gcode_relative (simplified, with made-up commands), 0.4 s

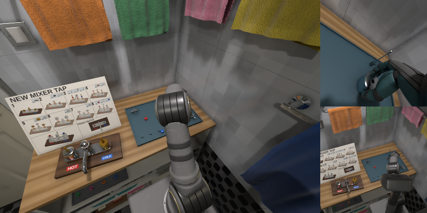R 529 -227 39, 0 0 -100, 90 -44 0, 42, tips 13 11 105, 20 65 105, 5 65 105. Base. Camera 13 122 623, 65 -32 -69, -45 -90 0

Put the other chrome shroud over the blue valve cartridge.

G91 G1 X-1.7 Y3.9 Z14.3 A0.0 B0.0 C1.0 S27.5
